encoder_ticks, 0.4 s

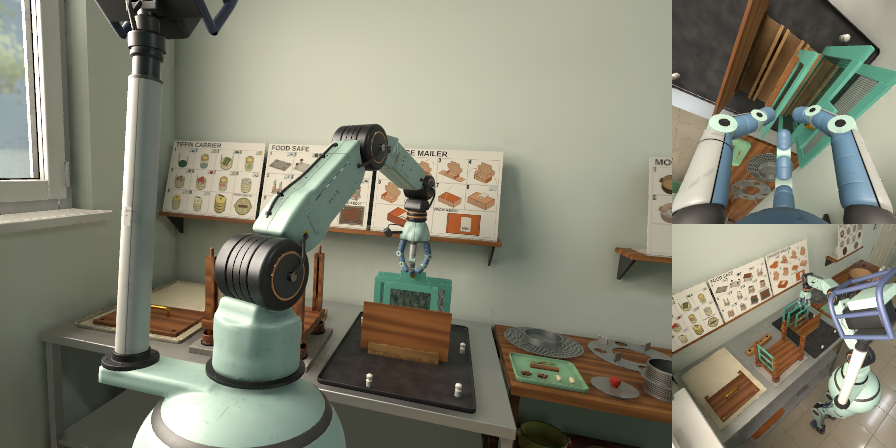R joints 20 42 64 3 67 -21, 595 -214 240, 3 0 -100, 100 -1 3, 24, tips 0 -20 146, 17 10 146, -17 10 146. Torso joints 307. Base. Camera -627 -283 533, 96 25 -14, 26 -97 5
2277,2531,2772,2081,2815,1813,24,0,-20,146,17,10,146,-17,10,146,307,0,0,2048

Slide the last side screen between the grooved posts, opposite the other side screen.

2277,2541,2769,2080,2806,1816,24,0,-20,146,18,10,146,-17,9,146,307,0,0,2048
